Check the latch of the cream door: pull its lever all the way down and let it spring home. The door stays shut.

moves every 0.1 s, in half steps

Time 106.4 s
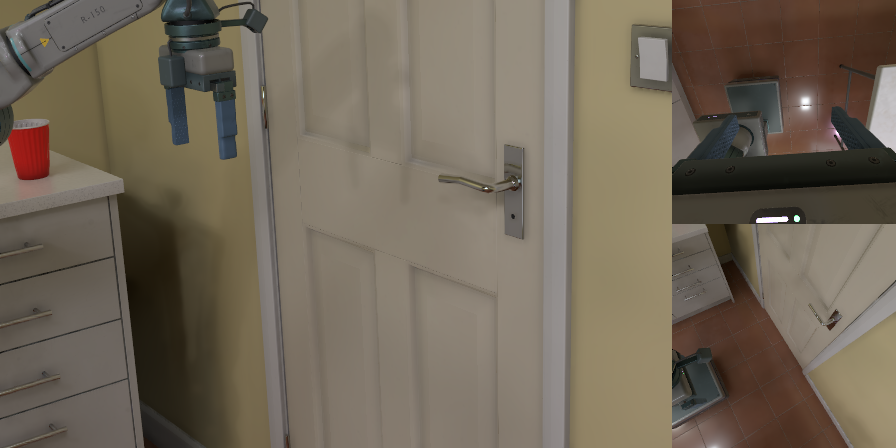C517 R455581596500600500559500420110e379568599

hold
R503502501499502498500
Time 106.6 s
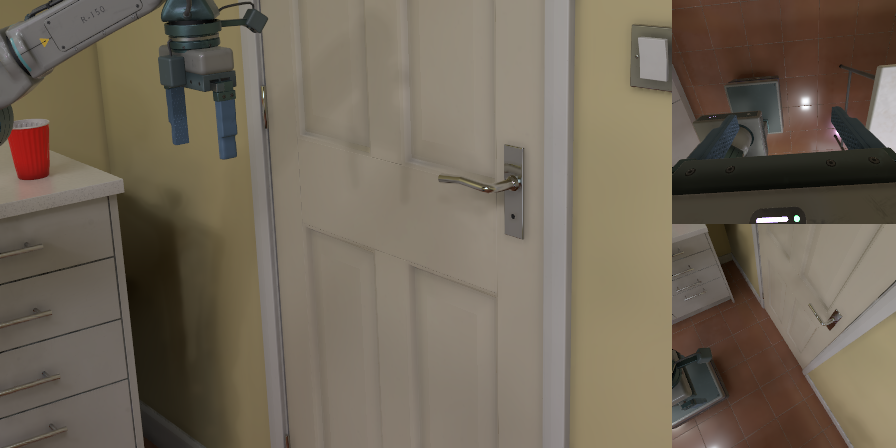C517 R455581596500600499559500420110e379568599

R507504506499504496500
R516510513499508492500
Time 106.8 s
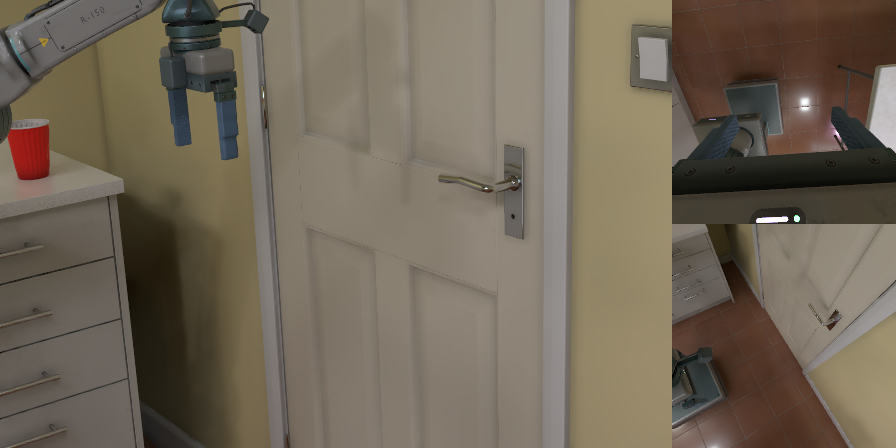C517 R456582597502600499558498418110e378568600

R525516520499514487495
R537524529500520483500
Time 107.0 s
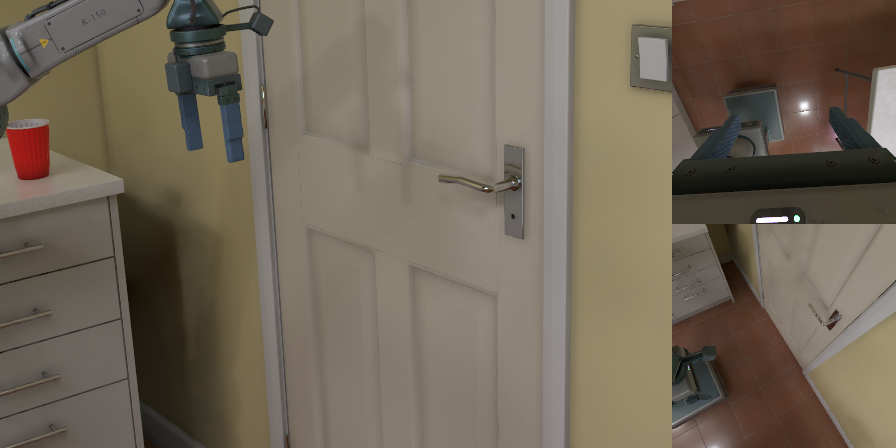C517 R459584600507600498553495415105e377567600

R547528538500526477497
R556534547504532471500
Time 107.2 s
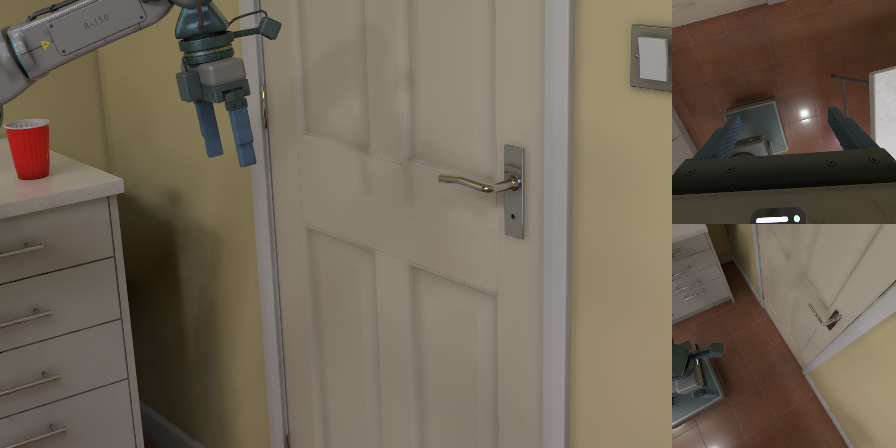C517 R464587604515599497544491411102e375566602

R563536553507536467497
R568536555512538463500
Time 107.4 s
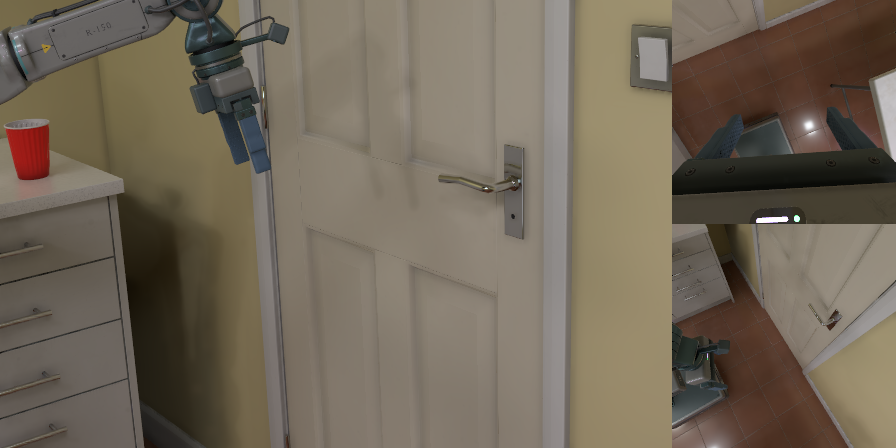C517 R471591609527596497530489405099e373566603

R570538559515540462497
R568534560520540462500
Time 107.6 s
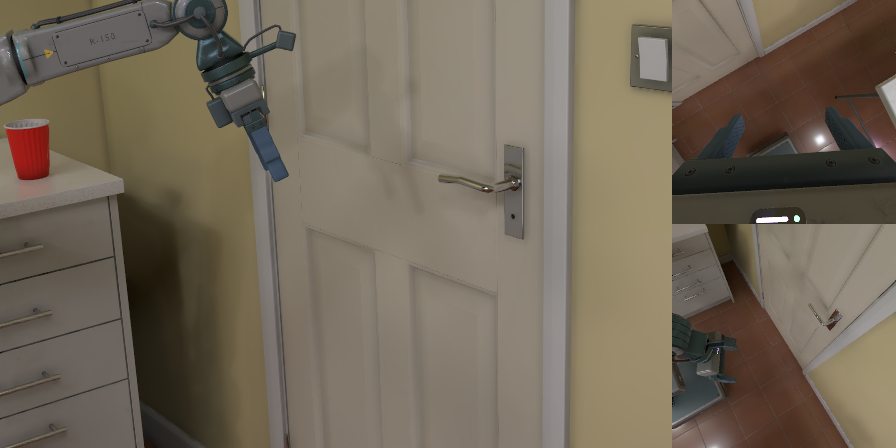C517 R478595615539592498515491401096e371565604

R568532560522538464497
R568532560527536464500
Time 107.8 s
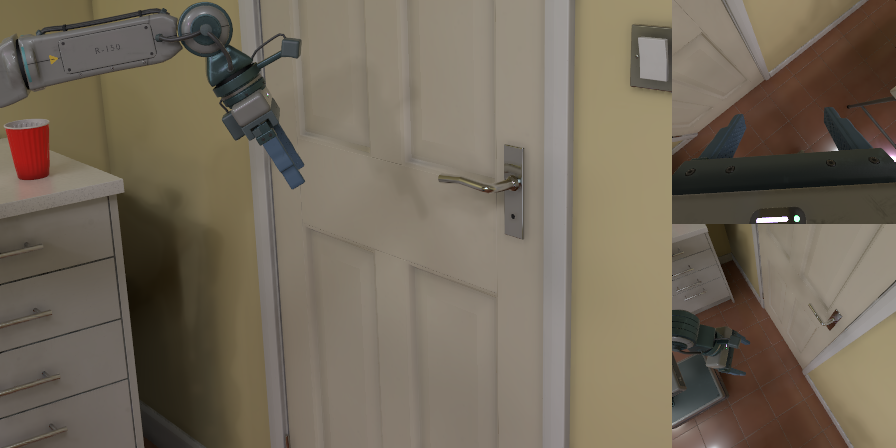C517 R485598622550587499501498400093e370565606

R568532560530536465496
R566530560533534464500
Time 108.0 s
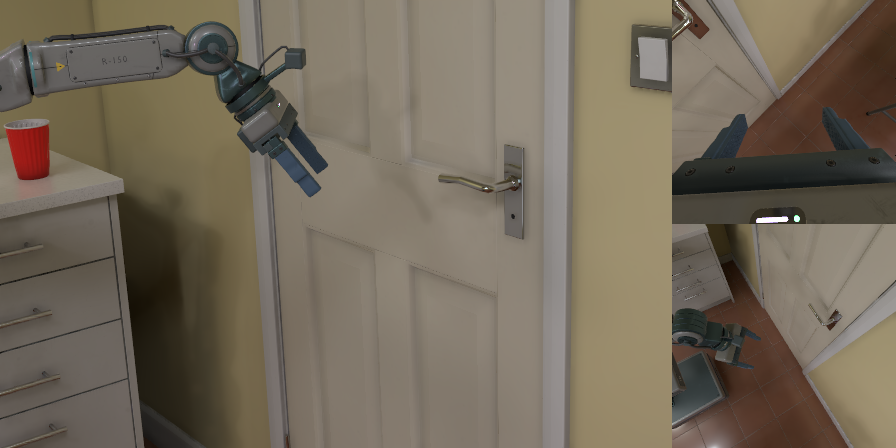C517 R492601628560580501489510401089e370565607

R565528563536532465497
R562526562540530465500
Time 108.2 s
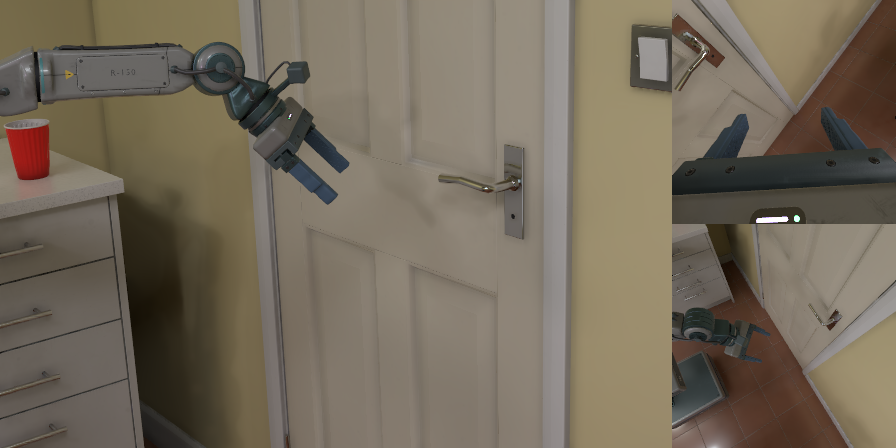C517 R498604634570571504480525405086e371565608

R561526560543528467497
R561526560545526468500
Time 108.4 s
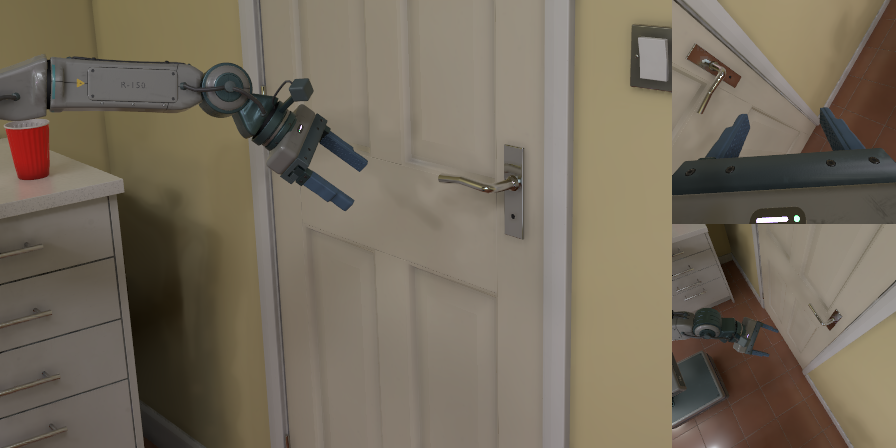C517 R504607641578562507475541413083e373566611

R561522560548524469497
R559522559551522470500
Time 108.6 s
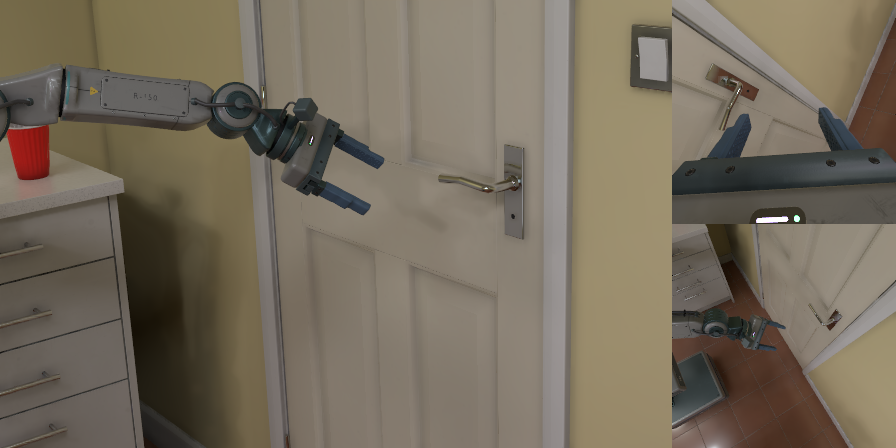C517 R511609647585551509473559424080e376568614

R556524558551518470500
R551520562553508471496
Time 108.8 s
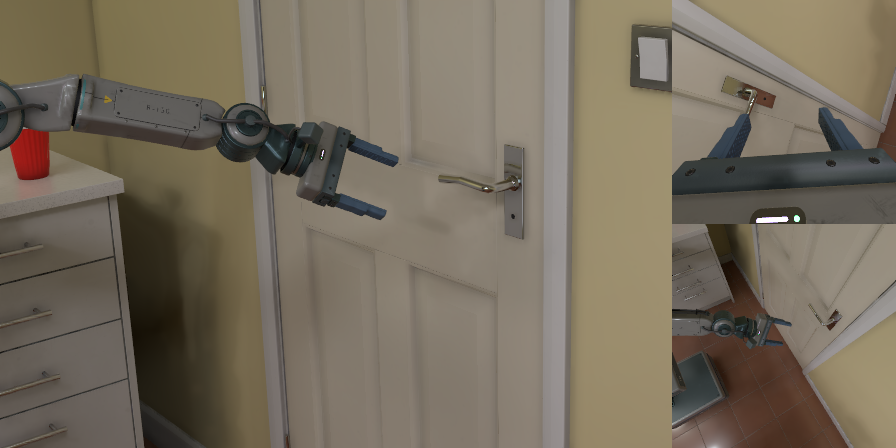C517 R516612653591540513476574437076e378570622

R548518565555496475500
R547516561556482479500
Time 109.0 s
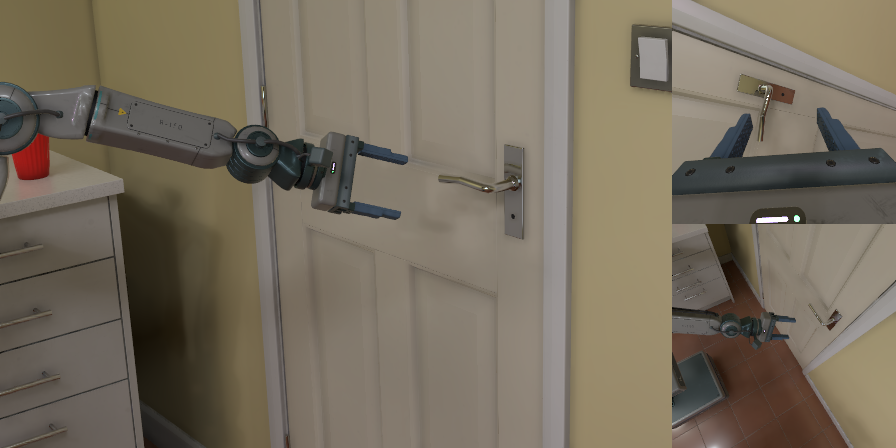C517 R521614660593529523484587453076e382573628

R544516560555472481500e569528480
R538514554553466486496e574530465
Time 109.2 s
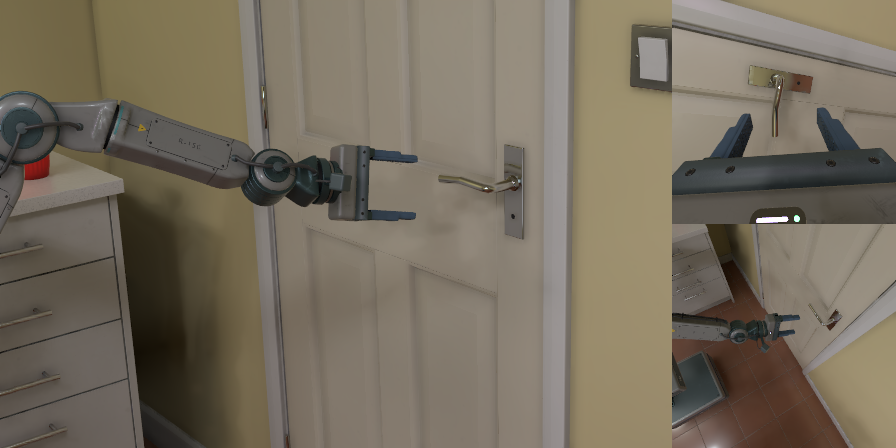C517 R525616666591518537494595469072e388576627

R528512551547464493500e571532467
R524508540539470496500e562532472
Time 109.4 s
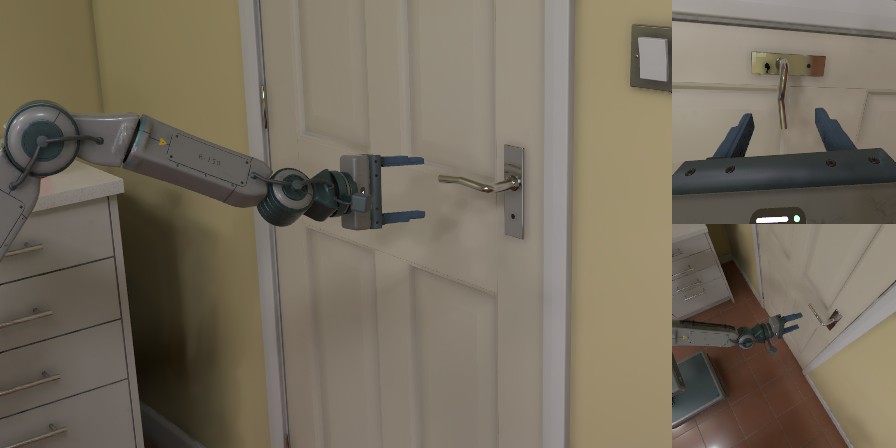C517 R528617671586509550498599485072e396579623

R518506531531476497500e550530481
R513506523523484498500e536526488
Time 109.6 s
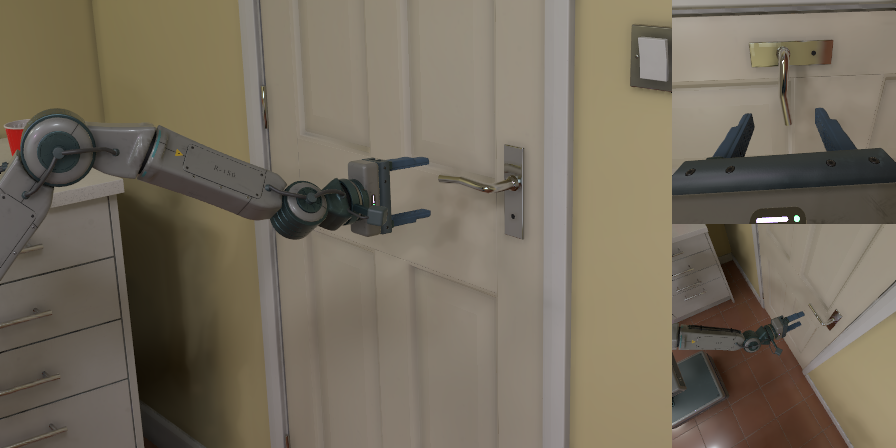C517 R530618674582503557500600495072e401582621

R507504512515490501500e523518493
R503500507509494501500e512510498
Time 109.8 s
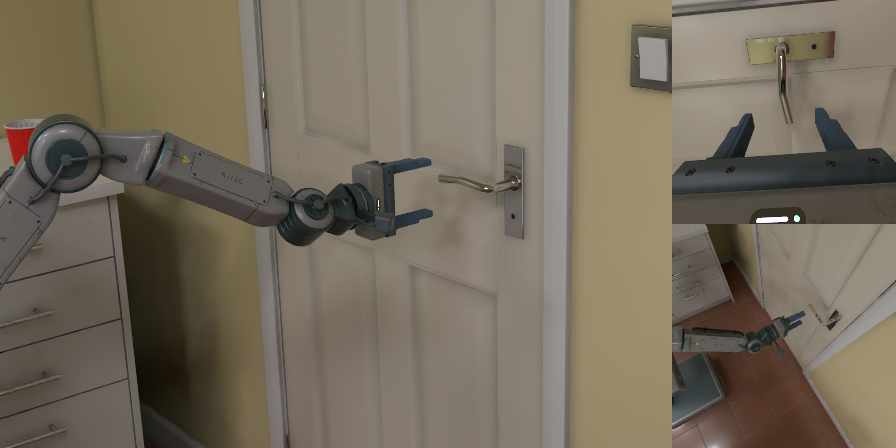C517 R531618676580500559500600500072e403584621

hold
hold
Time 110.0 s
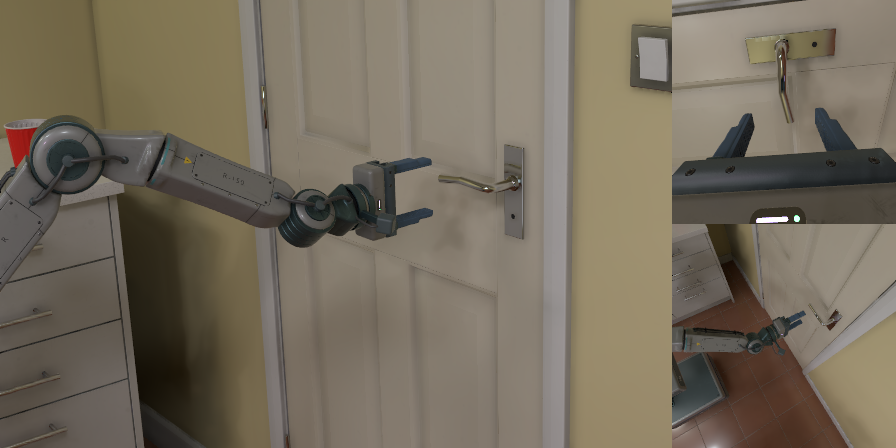C517 R531618676580500560500600500072e404585621

hold
R515502516494500496491
R531502531491500493480
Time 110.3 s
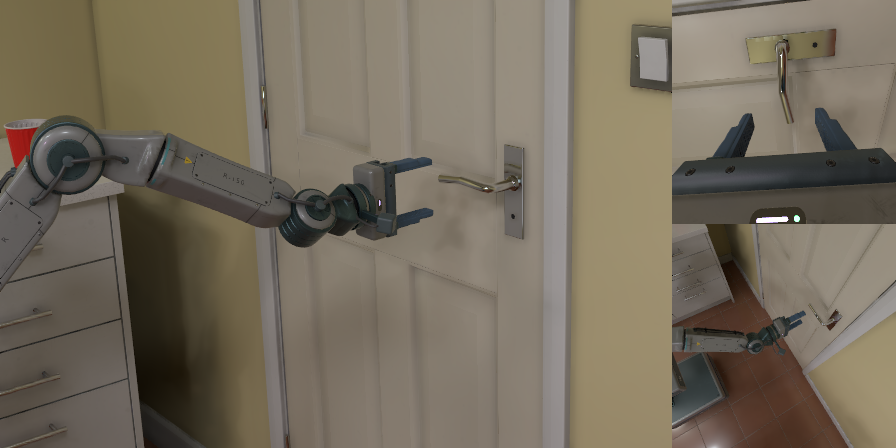C517 R532618676580500560501600499063e405586621

R546504549486500490500
R553504555485500489491
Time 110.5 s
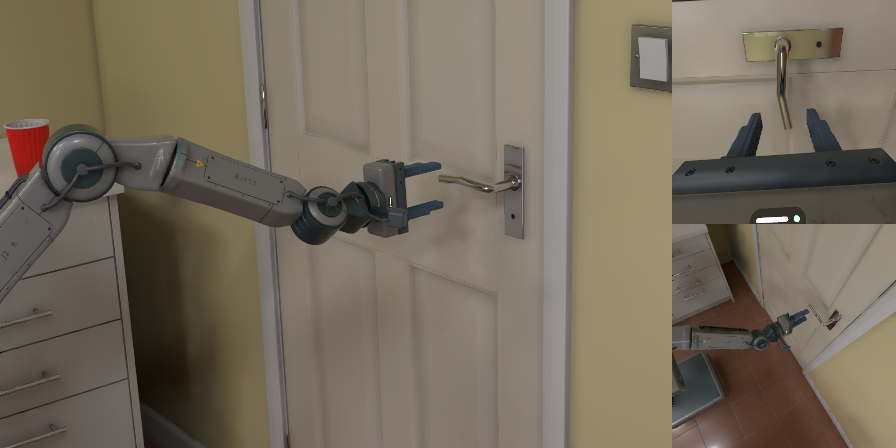C517 R536619681580500560504600494052e409590624

R555502554490500491500
R551502543496500495497
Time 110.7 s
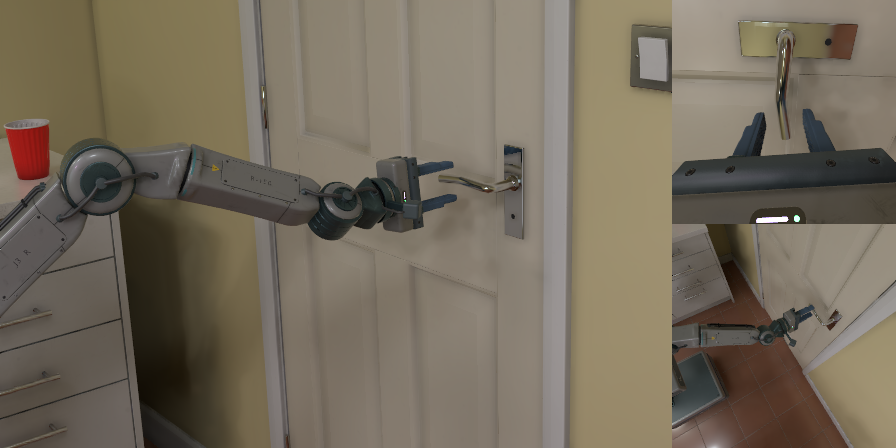C517 R542619687580500560507599490043e414596627

R538498526
R523498515
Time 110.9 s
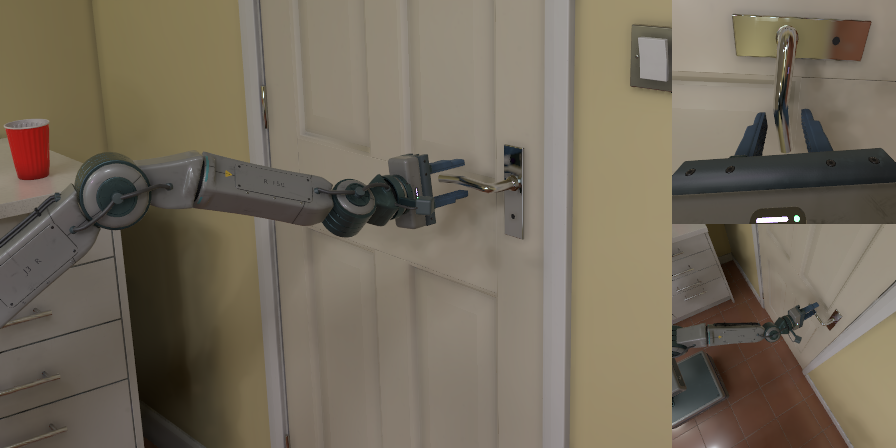C517 R546619691580500560508599490040e417601628

R511498506
hold
